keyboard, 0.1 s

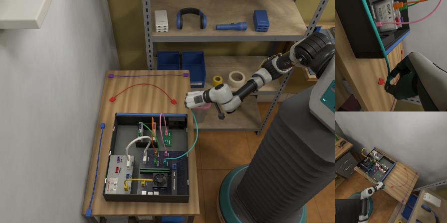R 109 1118 870, -18 81 56, -95 -1 -30, 0, tips 14 36 124, 16 58 126, 7 45 63, -10 43 56, -22 42 51. Base. Camera 1215, 0 81 59, 100 0 0

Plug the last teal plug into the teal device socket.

> a2 r5 s4 k3 e2 l1 x1
